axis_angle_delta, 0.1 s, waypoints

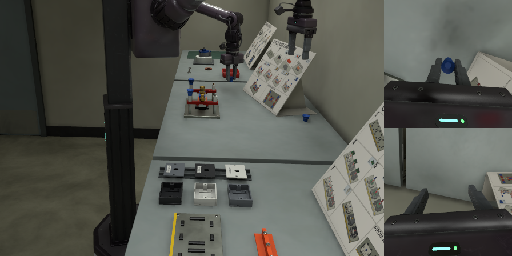R 493 -349 1155, 0 0 -100, -6 100 0, 79. L 471 253 927, 0 0 -100, 98 20 0, 25. Base. Camera -188 -1571 1390, 23 91 -36, 97 -24 2

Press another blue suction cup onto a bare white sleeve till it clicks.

right position: 0.0 0.0 0.0; rotation: -1.00 -0.05 0.08 0.1
left position: -3.7 -7.6 2.2; rotation: -0.99 0.16 0.05 0.8; gripper: 2.2
base: 0.0 0.0 0.0
